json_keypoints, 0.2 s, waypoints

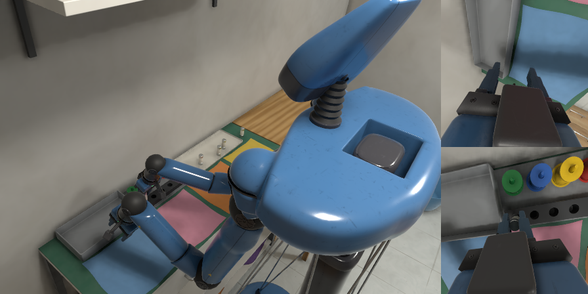R 635 102 79, 38 0 -93, 0 -100 0, 21. L 522 312 134, 45 0 -89, -89 0 -45, 60. Base. Camera -190 759 1113, 46 -66 -60, -79 -61 7
{"right": {"points": [589.8, 102.7, 189.9, 634.8, 122.9, 78.6, 635.0, 81.7, 78.8]}, "left": {"points": [468.0, 311.5, 241.1, 486.1, 311.6, 115.9, 557.6, 311.4, 151.9]}, "base": [0.0, 0.0, 0.000]}

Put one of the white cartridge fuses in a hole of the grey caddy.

{"right": {"points": [590.4, 103.4, 187.4, 635.6, 120.5, 76.2, 635.8, 85.9, 76.4]}, "base": [0.0, 0.1, 0.000]}
